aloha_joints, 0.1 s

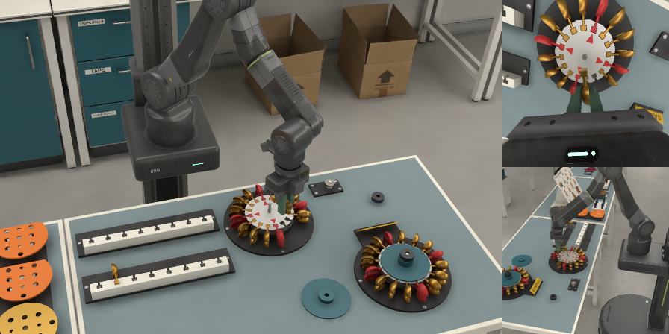R joints -32 40 86 -1 54 6, 524 210 95, 2 0 -100, -44 90 -1, 14. Torso joints 484. Base. Camera 1700 -256 1313, -72 23 -65, 27 96 3
[-0.556, 0.692, 1.497, -0.009, 0.938, 0.110, 0.12, 0.484, 0.000, 0.000, 0.000]

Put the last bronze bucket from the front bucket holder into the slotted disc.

[-0.606, 0.763, 1.424, -0.001, 0.940, -0.145, 0.00, 0.484, 0.000, 0.000, 0.000]
